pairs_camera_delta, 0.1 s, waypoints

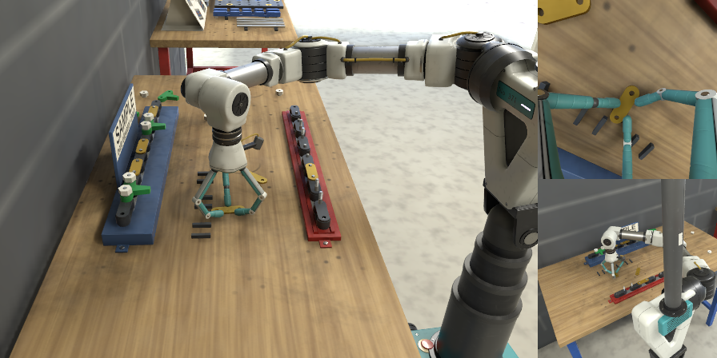R -90 91 1139, -2 85 53, 16 53 -83, 28, tips 0 -19 166, 18 10 167, -18 11 167. Base. Camera 666, 3 -85 -53

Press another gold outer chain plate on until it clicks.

position x=+22 y=-36 z=+6 rotation rx=+0.1 ry=-7.2 rz=-4.7 grip=-15 thumb thumb_x=+0 thumb_y=+5 thumb_z=-2 index index_x=-7 index_y=-4 index_z=-4 middle middle_x=+8 middle_y=-4 middle_z=-4
